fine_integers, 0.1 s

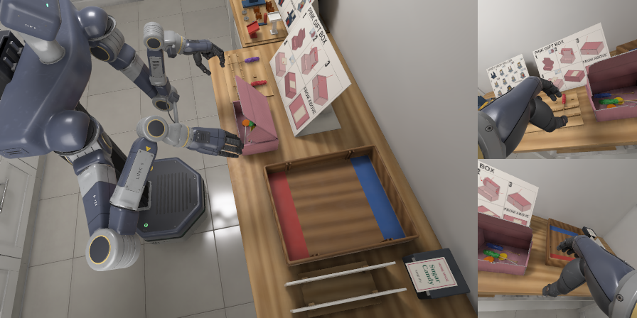R 450 -196 1057, 27 21 -94, 95 -23 23, 90, tips 15 -5 124, 21 98 125, 4 102 125, -13 102 122, -27 97 106. L 443 154 1038, 38 -19 -91, -90 -31 -30, 42, tips 15 -19 125, 23 -76 126, 6 -76 126, -10 -40 66, -21 -39 59. Base. Camera 493 -647 1798, 0 47 -88, 99 -10 -5
45047,-19572,105716,23963,19387,5484,8961,1482,-466,12406,2070,9783,12526,423,10207,12512,-1250,10233,12197,-2746,9658,10627,44341,15419,103782,-24031,17955,-6562,4225,1482,-1855,12464,2347,-7591,12587,609,-7569,12556,-1023,-3986,6601,-2110,-3937,5946,0,0,0

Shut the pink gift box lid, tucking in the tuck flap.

45851,-15775,108772,22373,21726,3645,8660,1465,-389,12399,2079,9755,12518,422,9765,12511,-1250,9848,12197,-2791,9807,10550,46846,16344,103869,-21663,20390,-6559,8804,1481,762,12415,2347,-10055,12538,609,-10141,12557,-1032,-3979,6609,-2073,-3942,5947,9,7,1
